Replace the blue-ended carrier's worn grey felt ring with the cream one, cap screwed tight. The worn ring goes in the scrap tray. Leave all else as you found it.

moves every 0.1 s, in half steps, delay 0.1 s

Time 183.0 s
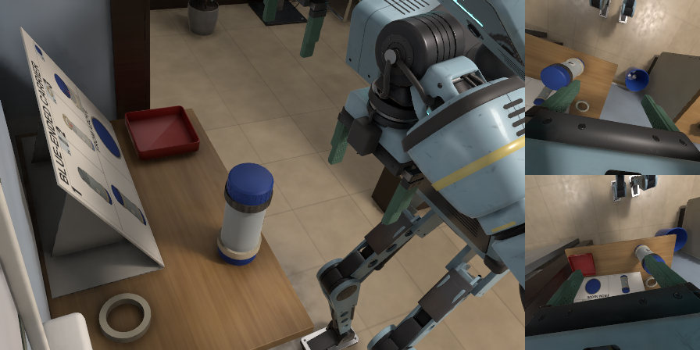C544 R524602445499600500550501413110e545554519 L549615370500600500550500413110e594595317

hold
B500500505
B500500517
B500500534
B500500549
B500500560
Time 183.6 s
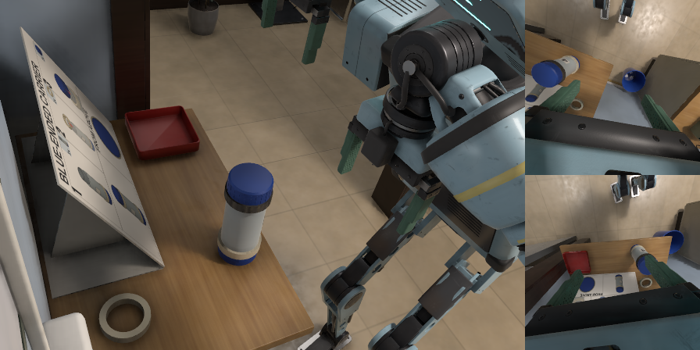C544 R524602437499600500556501417110e541554514 L554615364500600500556500417110e600595315

B500500566
B500500568
B500500564
B500500557
B500500544
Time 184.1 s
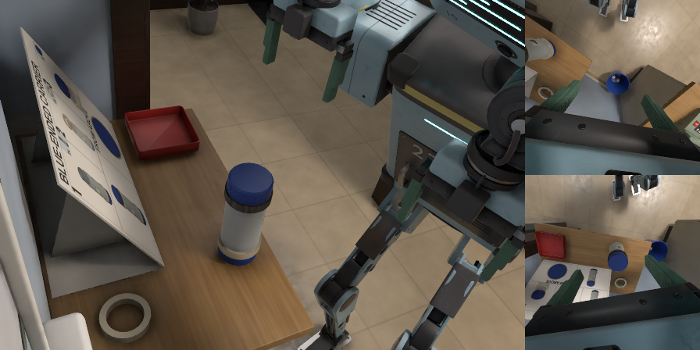C544 R528602411499600500574501433110e526554490 L574615347499600500574501433110e631595311

B500500530
B500500513
hold
hold
R498504499500520500500e487508499 L491512511509492500500e502498501 B500500501
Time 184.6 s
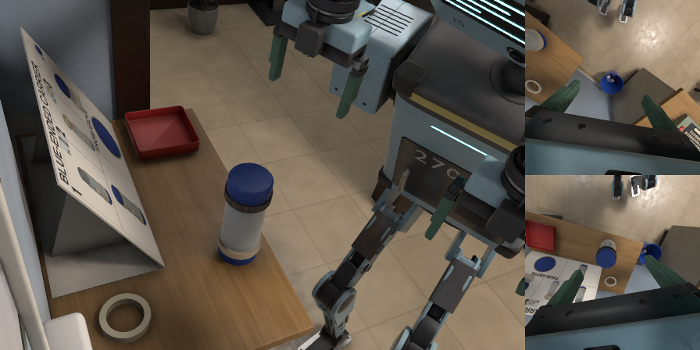C544 R530602403499600500579501439110e521554479 L581615343499600500579500439110e643595312

R496508498501542498500e477518497 L479526523519484502500e504498500
R493514497501560498500e481516498 L466538533528478501500e503502497
R492516499500572500500e485512500 L458546540536472503500e498518495
R492516499500576500500e495504502 L453550547540470505500e491540491
R493516497500576500500e494506499 L450554548540468503500
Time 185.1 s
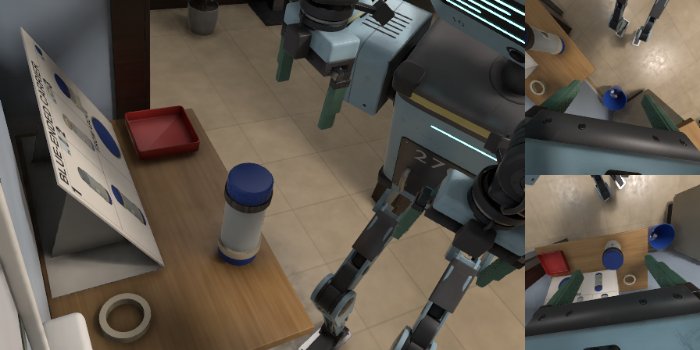C544 R529606403500600500541500409110e517557478 L573624351496597523589514457110e643596311

R493516497500576500500e497504501 L450554548540468503500
R492516499500578500500e494506499 L448550547542468503500e488578492
R492514499500578500500e497502501 L447548546542468503500
R492516499500578500500e494506499 L445550545542466503500
R492516499500576500500e496502498 L446548544541466505500
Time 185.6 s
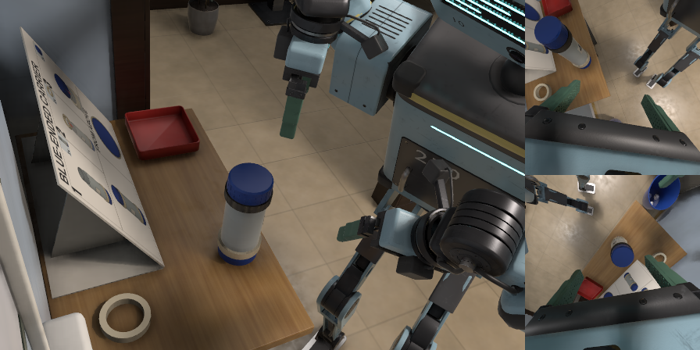C544 R526610402500600500469500405110e516558478 L559638364481582555596526494110e639614310

R492516499501578498500e493506497 L446548544541466505500
R493516497500578500500e499502497 L446546544540468505500
R490518498500576500500e499502497 L446546544540468503500
R492514499502578501500e498500499 L445546545542466503500
R492516499502576501500e495504498 L446546542540466505500
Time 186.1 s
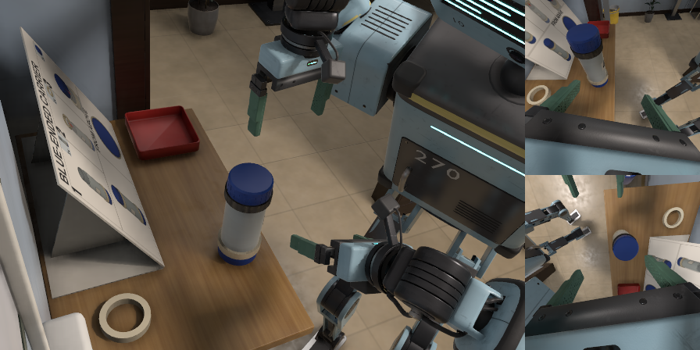C544 R524614401500600500413500450110e515559478 L543651375459555572591524534110e638634312

R492516499500576500500e495504498 L446548542540466505500
R492516499500578500500e494506499 L447546540540468505500
R492516499500578500500e495504498 L454540534533472504500
R493516497500576500500e501500498 L463536529528476501500
R493516497500578500500e497502497 L471526522523480502500
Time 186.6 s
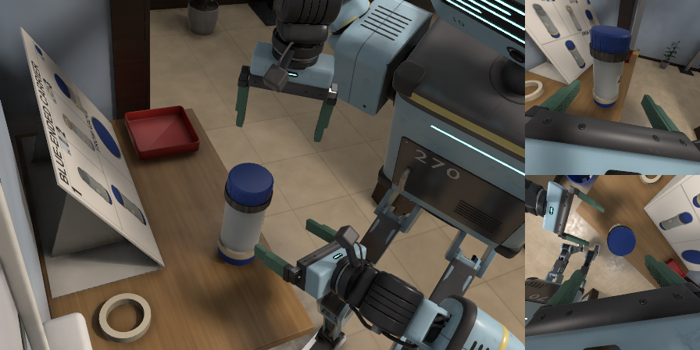C544 R522619401500600500402500521110e514560477 L530663385436528572576509564110e637654319

R492516499502576501500e497504497 L481518513516486503500
R492516499500576500500e493506497 L487512510510490502500
R492516499500578500500e496504498 L490510509506494501500
R492516499500578500500e493506497 L491506505506496501500
R492516499502578501500e500500496 L494508504504496500500
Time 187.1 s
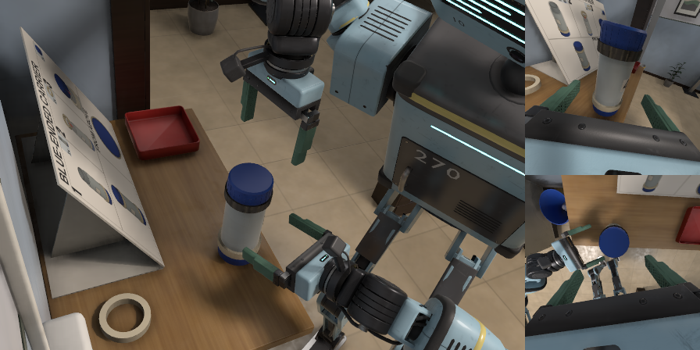C544 R520623400500600500441500581110e513561477 L525667389429519567569501572110e637661324

R493514497500578500500e497502497
R493516497500578500500e497502497
R492516499501576498500e493508497
R490516498500576500500e495504496
R490516498500578500500e491508496
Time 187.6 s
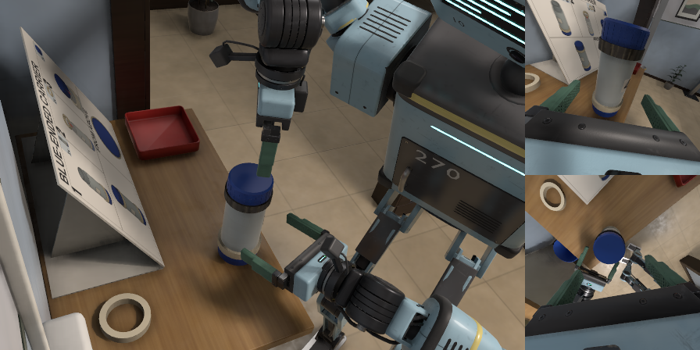C544 R518627400500600500511500599110e512562476 L524668389428518567568500573110e636663325

R492516499502578501500e495504496
R492516499502578501500e505494494
R493514497500574500500
R495514498500568500500
R494512499500558500500
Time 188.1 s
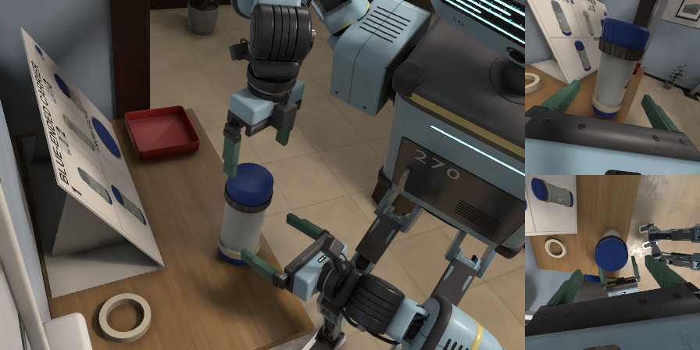C544 R515632399500600500574500567110e512561474 L524667389428518567568500573110e636662325

R496508500500542500500
R498506499500526500500
R498504499500518500500
R498502499500514500500
hold
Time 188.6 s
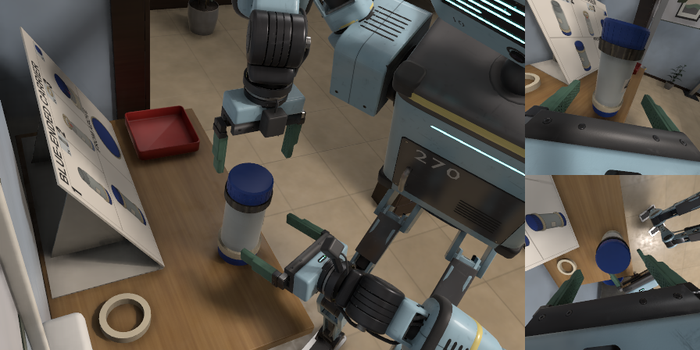C544 R514634399500600500591500541110e515558473 L524667389428518567568500573110e636663325

hold
R502524501500508500500 L480504520
R503548499500516500500e491506485 L459508539
R502554501500512500500e488510484 L448512549
R500546500 L451512546
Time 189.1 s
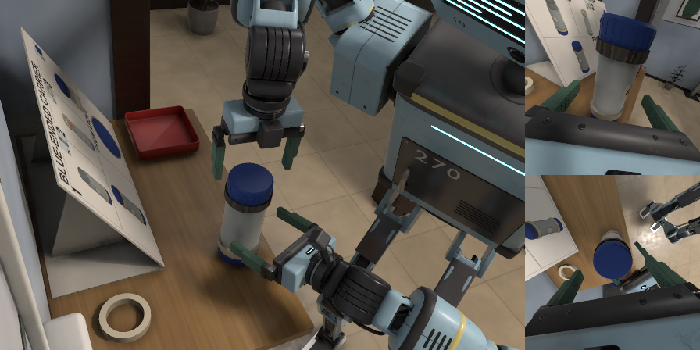C544 R515640398500600500595500533110e515558471 L519669394428518567568500573110e632663328

R502534501 L461510538
R502522501500500500500 L474506524
R501514498 L488504512
R500510500
R500506500
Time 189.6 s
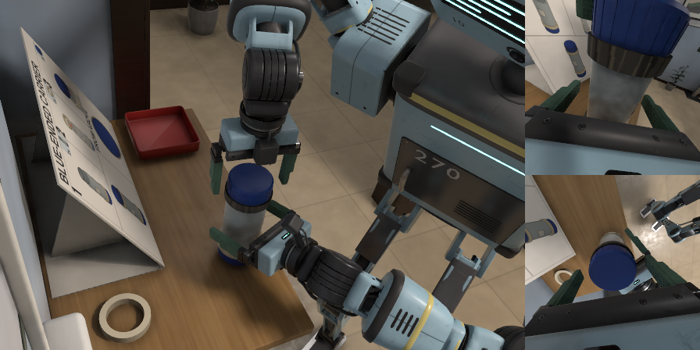C544 R515648398500600500595500532110e513559468 L511671402428518567568500573110e622664336

hold
hold
hold
R500500500500500500484 L500500500502500501460
L500500500502500501460
L500500500500500500460
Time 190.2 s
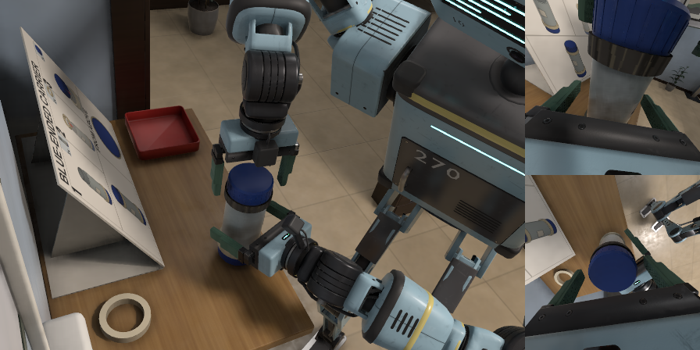C544 R515648398500600500595500532099e513559468 L511671402428517567568500574100e623664336

L500498500500500500460
L500500500500500500460
L500500500500500500490
L500500500500500500490
L500500500500500500490
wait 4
R500500500500500500460
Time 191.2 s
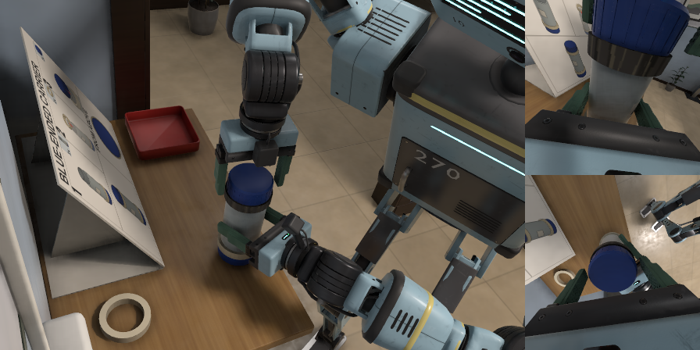C544 R515648398500600500595500532094e513559468 L511671402428517567568500574072e623664336

R500500500500500500460
R500500500500500500460
R500500500500500500490
R500500500500500500490
R500500500500500500490
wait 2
R500500500500476500500
R500500500500432500500
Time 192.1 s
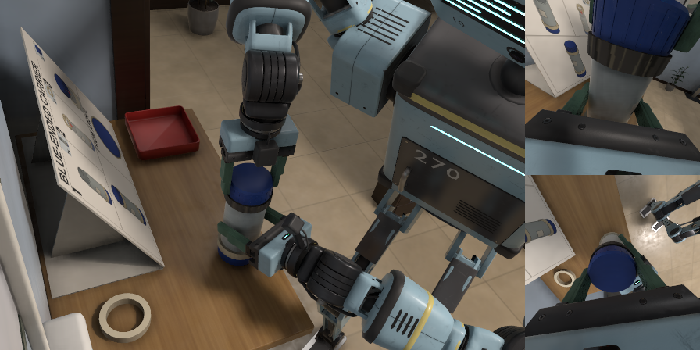C544 R515648398500600500595500532075e513559468 L511671402428517567568500574072e623664336

R500500500500400500500
R500500500498392499500e467540516
R502500501498390499500
R500500500498390499500
R500500500498390499500
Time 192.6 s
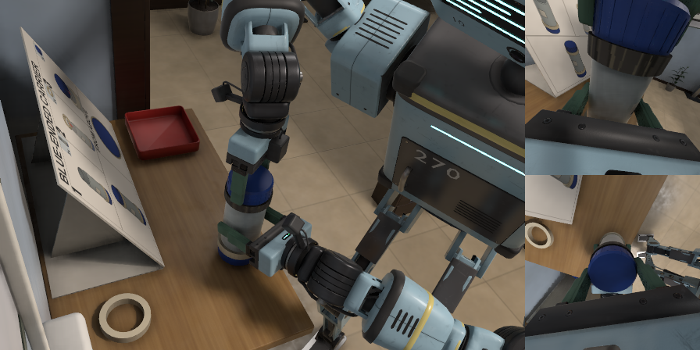C544 R515648398500600500528500596075e505569471 L511670402427517567568500574072e623664336

R500500500498390499500e479534508
R502500501498390499500
R502500501498390499500
R502500501498390499500
R500500500499392497500e482530505
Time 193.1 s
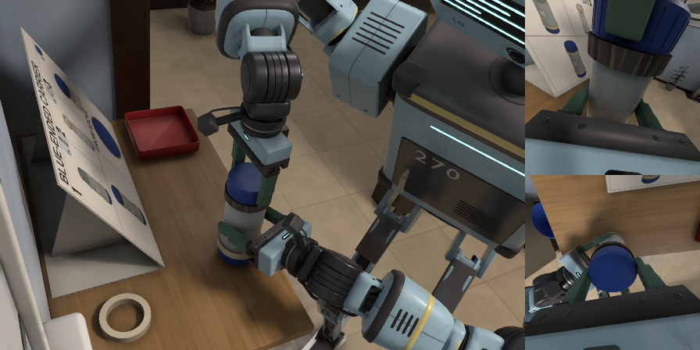C544 R515648398499600500440499580075e501575472 L511670402428517567568501574072e623664336

R500500500499392497500
R500500500499390497500
R502500501499390497500
R502500501499390497500e488526503
R502500501499390497500
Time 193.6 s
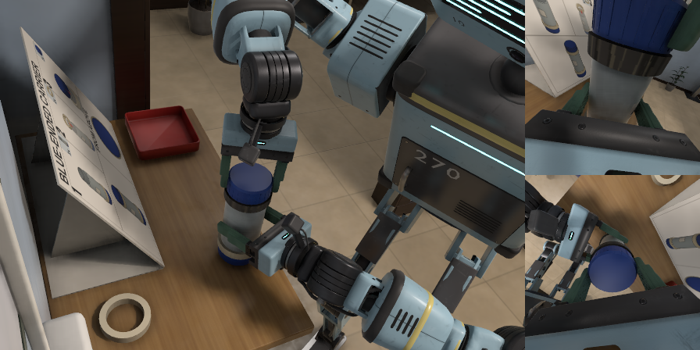C544 R515648398499600500401499489075e498580473 L511670402428517567568500574072e623664336

R502500501499392497500
R502500501501390498500
R502500501501392498500
R500500500502390496500e491520500
R500500500501390498500
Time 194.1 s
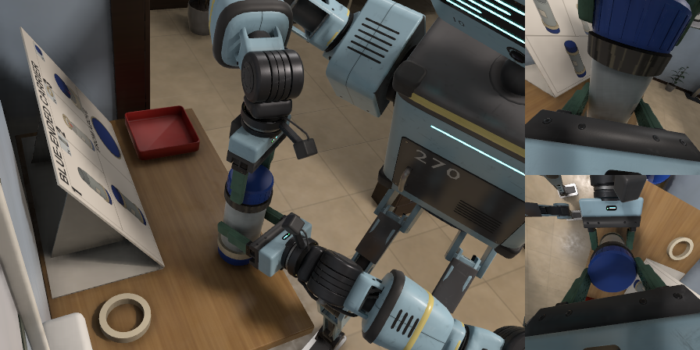C544 R515648398499600499458499409075e496585473 L511670402427517567568500574072e623664336

R500500500501390498500
R502500501501392498500
R500500500501392498500e492518499
R499500502501390498500
R499500502500390500500
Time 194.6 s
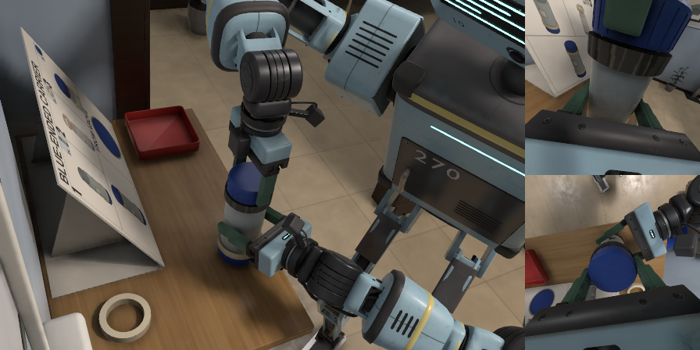C544 R515648398500600499557500418075e494589473 L511670402427517567568500574072e623664336

R502500501500390500500
R500500500500416500500
R500500500500460500500
hold
hold
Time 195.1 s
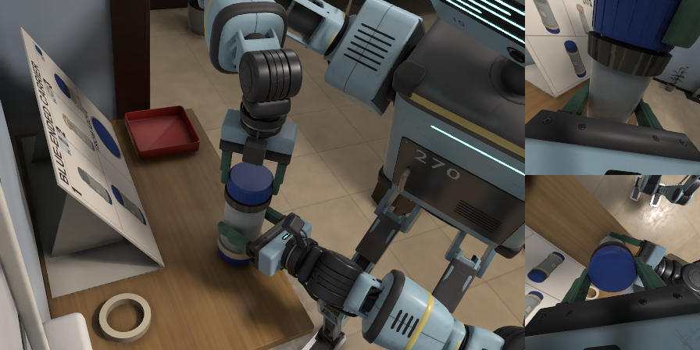C544 R515647398500600500599500483075e493591473 L511670402428517567568500574072e623664336

R500500500500510500513e499506497
R500500500500526500500
R500500500500562500500
R500500500502596501500
R500500500503612499500e503490499
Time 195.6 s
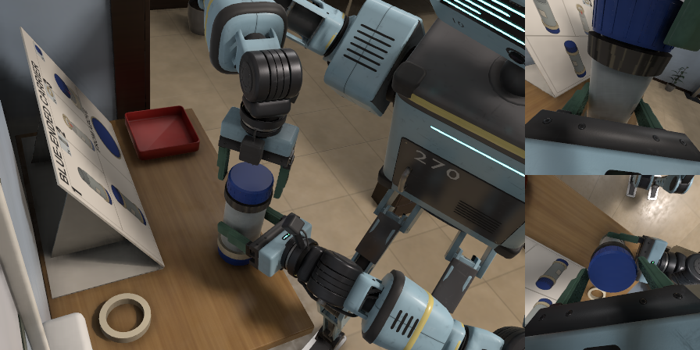C544 R515647398500600499592500461088e493591473 L511670402428517567568500573072e623664336

R500500500500616500500
R500500500500618500500
R500500500500616500500
R500500500500616500500e504490500
R500500500500614500500
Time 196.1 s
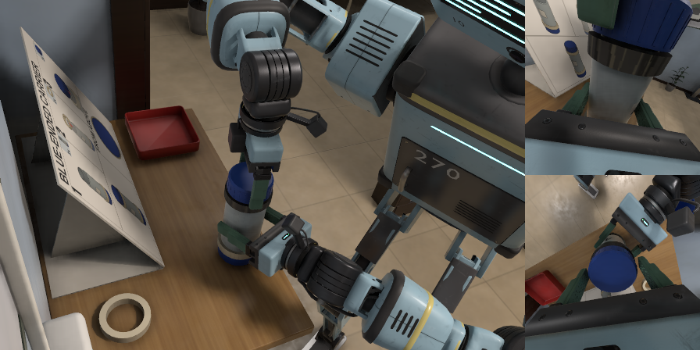C544 R515647398500600500497500400088e495587473 L511670402427517567568500574072e623664336

R500500500503616499500
R500498500502616501500e507484499
R501500498500616500500
R500500500500616500500
R500500500502616501500e508480501
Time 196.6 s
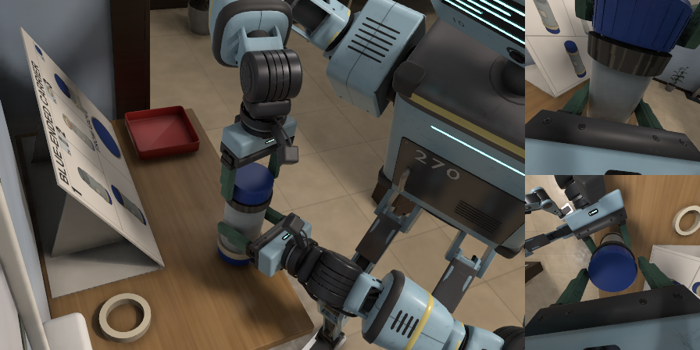C544 R515648398500600500415500447088e497583473 L511670402427517567568500574072e623664336

R500500500502616501500
R500500500500616500500
R500500500500616500500e511482500
R500500500502616501500
R500500500502616501500
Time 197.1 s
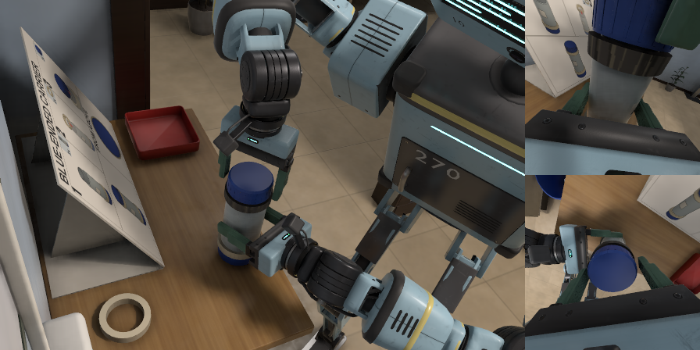C544 R515648398500600500415500552088e500578473 L511670402427517567568500574072e623664336

R500498500500614500500e514476498
R500500500500616500500
R500500500502616501500
R500500500502616501500e521470492
R500500500500616500500
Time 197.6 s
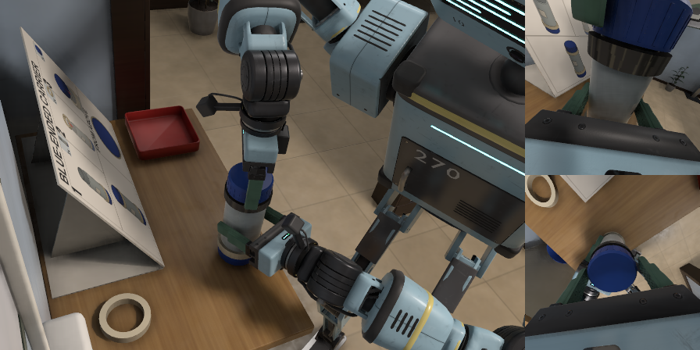C544 R515648398500600500507500600088e504570471 L511670402428517567568500574072e623664336

R500500500500616500500
R500498500500616500500
R500498500501606498500e528468486
R500500500501566498500
R500500500500522500500
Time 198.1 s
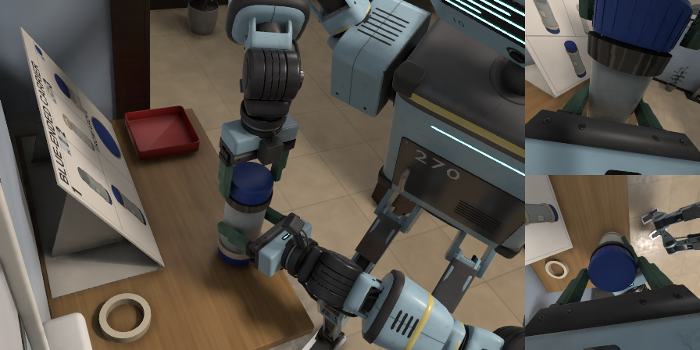C544 R515647398500600500591500541088e512560469 L511670402427517567568500574072e623664336

hold
R500500500500500500500
hold
R500500500500500500460
R500500500500500500460
R500500500500500500460
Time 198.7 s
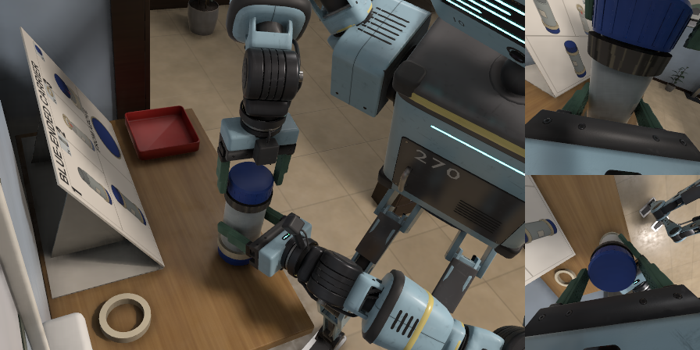C544 R515647398500600500595500531083e513560468 L511670402428517567568500574072e623664336

R500500500500500500490
R500500500500492500490
R500500500500454500490
R500500500500412500500e471534511
R500500500500394500500
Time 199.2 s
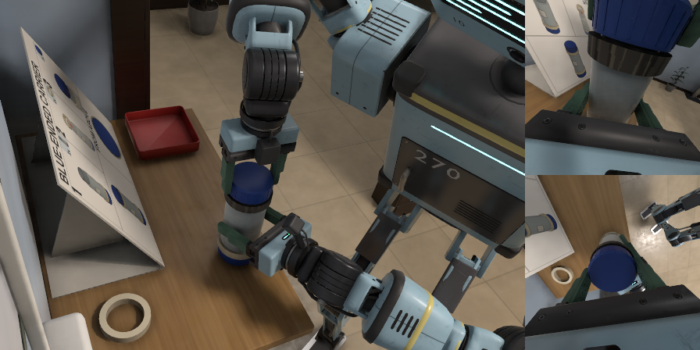C544 R515647398500600500589500545075e512561469 L511670402427517567568500574072e623664336

R500500500500390500500
R500500500498390499500
R500500500498392499500e475534511
R500500500498392499500
R500500500498390499500
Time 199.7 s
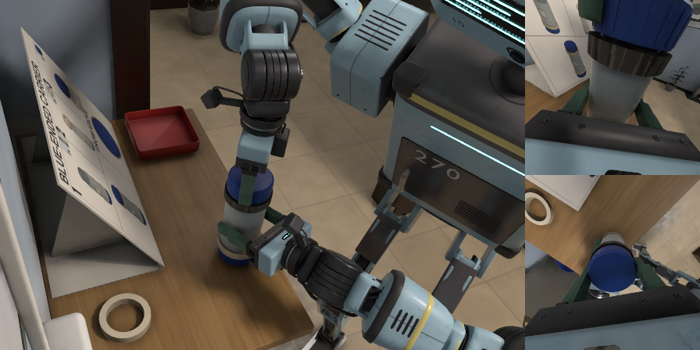C544 R515647398500600500509500600075e504570471 L511670402427517567568500574072e623664336

R502500501498390499500
R502500501498390499500e482530505
R502500501498392499500
R500500500499392497500
R501500498499390497500
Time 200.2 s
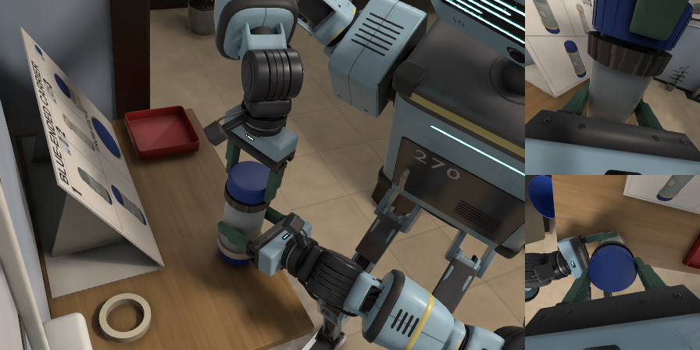C544 R515647399499600500419499558075e500577473 L511670402428517567568500574072e623664336

R502500501499390497500e487526505
R502500501499392497500
R502500501499390497500
R502500501499390497500
R502500501501392498500e489522500
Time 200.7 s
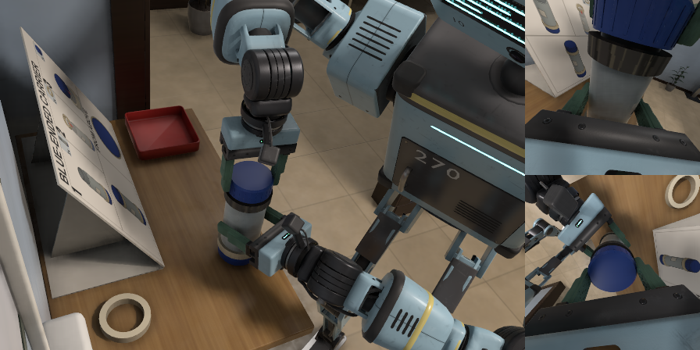C544 R515647398499600500409499459075e497582473 L511670402428517567568500574072e623664336

R502500501501392498500
R500500500502392496500
R500500500502390496500
R502500501501390498500e492520499
R502502501501390498500
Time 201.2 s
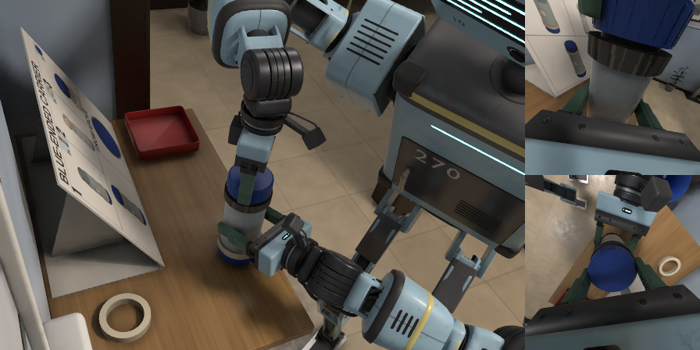C544 R515647398499600499488499401075e495586473 L511670402428517567568500574072e623664336

R499500502501392498500
R499500502501390498500
R500500500500390500500
R500500500500390500500e495514498
R500500500500398500500
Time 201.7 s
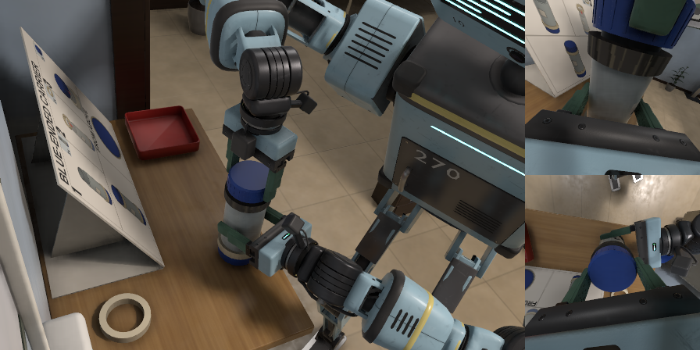C544 R515647398500600499579500439075e494590473 L511670402428517567568500574072e623664336

R500500500500436500500
R500502500500478500500
hold
hold
R500502500500510500513
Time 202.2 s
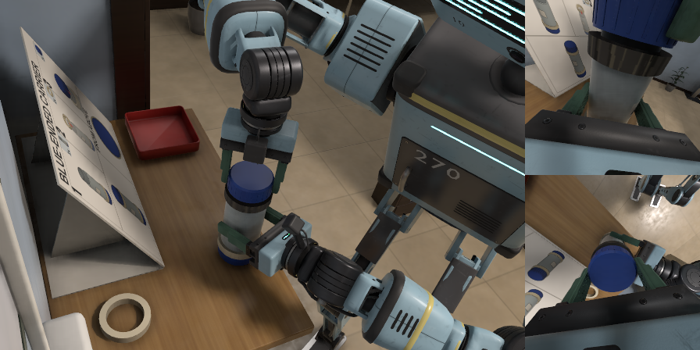C544 R515647398500600500599500483075e493592473 L511670402427517567568500574072e623664336

R500502500500526500500
R500500500500562500500
R500498500503596499500e501496498
R500500500503612499500
R500500500500616500500
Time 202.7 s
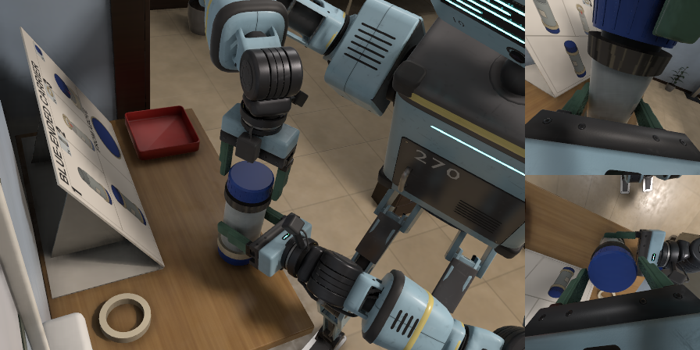C544 R515647399500600500582500443088e494591473 L511670402428517567568500574072e623664336

R500500500500616500500
R500500500502616501500e504488500
R500500500502616501500
R500500500500616500500
R500498500500614500500
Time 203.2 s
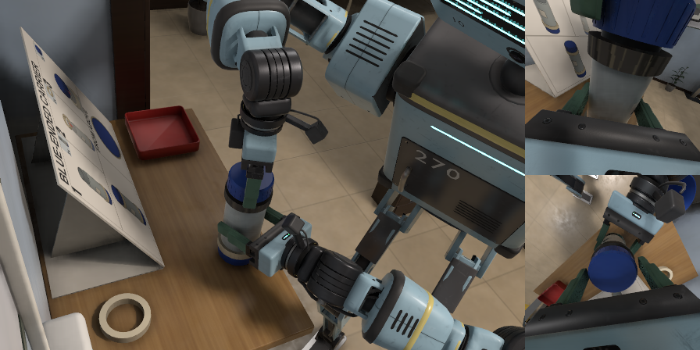C544 R515647398500600500486500401088e495587473 L511670402428517567568500574072e623664336

R500500500500616500500e506486501
R500500500502618501500
R500500500502616501500
R500500500500616500500e507486499
R500500500500616500500
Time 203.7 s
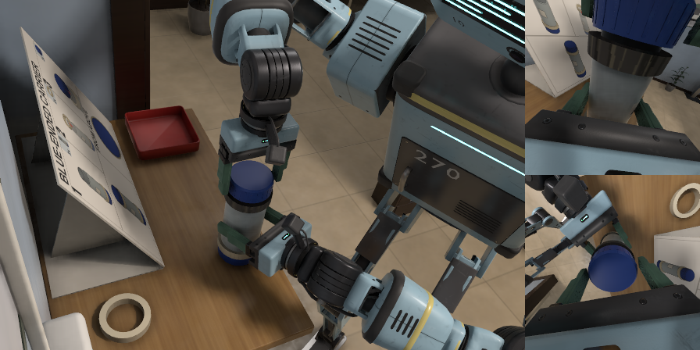C544 R515647399500600500406500467088e497582473 L511670402428517567568500573072e623664336

R500500500500616500500
R501500498500616500500e512480499
R500500500502614501500
R500500500502616501500
R500498500500616500500e514476498
